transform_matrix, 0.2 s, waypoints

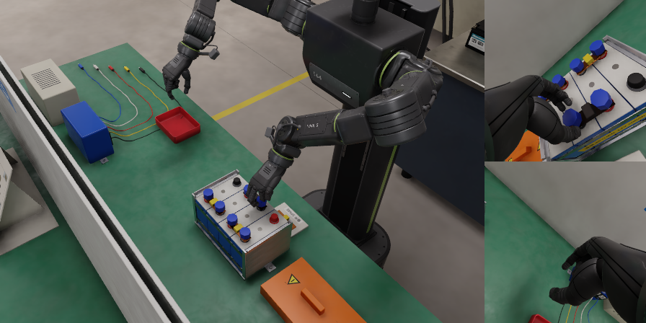R 465 -286 268, 0 0 -100, 100 1 0, 21, tips 13 16 105, 13 62 105, 5 36 62, -8 34 56, -18 33 50. L 460 99 161, -3 0 -100, -100 -8 3, 33, tips 12 -16 105, 20 -61 105, 5 -61 105, -8 -35 50, -18 -33 46. Base. Camera 959 684 1055, -42 -57 -71, -80 60 0
right matrix: -0.009 1.000 -0.001 0.465 1.000 0.009 0.001 -0.286 0.001 -0.001 -1.000 0.268; gripper: 0.021; thumb: 0.013 0.016 0.105; index: 0.013 0.062 0.105; middle: 0.005 0.036 0.062; ring: -0.008 0.034 0.056; little: -0.018 0.033 0.050
left matrix: 0.078 -0.996 -0.029 0.460 -0.997 -0.078 0.001 0.099 -0.003 0.029 -1.000 0.161; gripper: 0.033; thumb: 0.012 -0.016 0.105; index: 0.020 -0.061 0.105; middle: 0.005 -0.061 0.105; ring: -0.008 -0.035 0.050; little: -0.018 -0.033 0.046
base: 0.000 0.000 0.000

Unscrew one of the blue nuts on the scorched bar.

right matrix: -0.009 1.000 -0.001 0.465 1.000 0.009 0.000 -0.286 0.000 -0.001 -1.000 0.268; thumb: 0.012 0.016 0.105; index: 0.013 0.062 0.106; ring: -0.009 0.034 0.056
left matrix: -0.574 -0.819 -0.007 0.461 -0.819 0.574 0.010 0.103 -0.005 0.011 -1.000 0.161; gripper: 0.032; thumb: 0.013 -0.017 0.105; ring: -0.008 -0.034 0.054; little: -0.017 -0.034 0.049
